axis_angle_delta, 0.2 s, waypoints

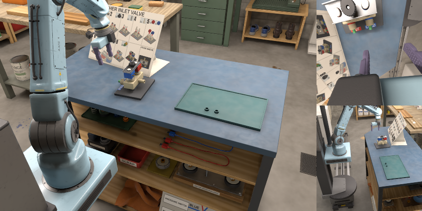R 532 117 170, 1 -17 -99, -100 -8 0, 72. Base. Camera -338 -541 675, 72 36 -59, 42 -90 -3

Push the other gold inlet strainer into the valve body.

position: 0.0 0.1 0.3; rotation: 0.99 0.14 0.01 1.4
base: 0.0 0.1 0.0
